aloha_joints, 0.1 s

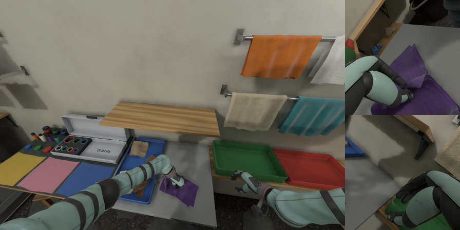R joints 77 72 -127 125 134 48 -48, 386 -221 202, 19 31 -93, 94 22 26, 25, tips 13 21 104, 18 58 105, 4 58 105. L joints 39 13 -52 48 100 -68 -66, 411 28 15, 0 0 -100, 21 98 0, 0, tips 13 -32 104, 14 -42 105, 5 -38 53. Torso joints 400. Base. Head 9 36. Camera 85 11 768, 80 12 -59, 15 -99 0
[0.680, 0.221, -0.903, 0.845, 1.751, -1.183, -1.150, 0.00, 0.013, -0.032, 0.104, 0.014, -0.042, 0.105, 0.005, -0.038, 0.053, 1.349, 1.258, -2.218, 2.176, 2.339, 0.840, -0.846, 0.31, 0.013, 0.021, 0.104, 0.018, 0.058, 0.105, 0.004, 0.058, 0.105, 0.400, 0.000, 0.000, 0.000, 0.149, 0.621]

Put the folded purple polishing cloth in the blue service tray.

[0.677, 0.245, -0.908, 0.903, 1.746, -1.194, -1.106, 0.00, 0.016, -0.060, 0.090, 0.020, -0.012, 0.087, 0.005, -0.038, 0.053, 1.349, 1.259, -2.218, 2.178, 2.338, 0.842, -0.847, 0.31, 0.013, 0.020, 0.104, 0.018, 0.058, 0.105, 0.003, 0.059, 0.105, 0.400, 0.000, 0.000, 0.000, 0.149, 0.622]
